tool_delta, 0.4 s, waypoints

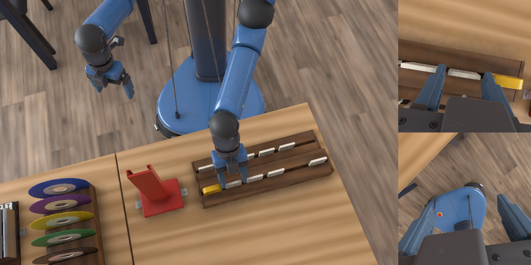R -329 904 538, -1 100 -8, -96 1 27, 94. L 24 1021 278, 11 91 -41, -97 0 -25, 55. Base. Camera 1107, -7 92 39, 100 8 0

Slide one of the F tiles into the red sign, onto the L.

R500500500 L497500515500500500500 B500500500
